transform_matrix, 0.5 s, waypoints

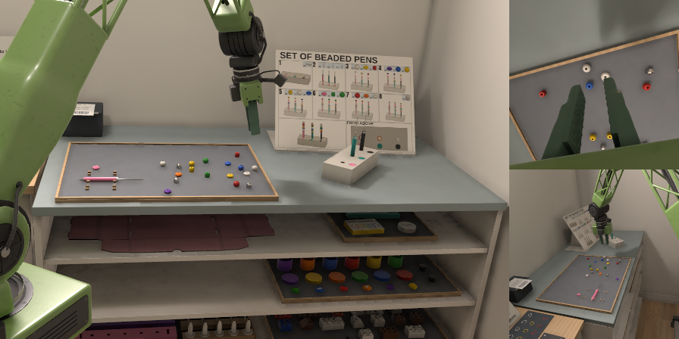R 831 -124 116, 12 -17 -98, -83 -56 0, 24. Base. Camera -543 -702 579, 86 36 -35, 41 -91 8
matrix: 0.552 -0.826 0.116 0.831 -0.809 -0.564 -0.169 -0.124 0.205 0.000 -0.979 0.116; gripper: 0.024
base: 0.000 0.000 0.000

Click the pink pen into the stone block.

matrix: 0.527 -0.830 -0.182 0.702 -0.785 -0.557 0.270 0.011 -0.326 0.000 -0.945 0.099
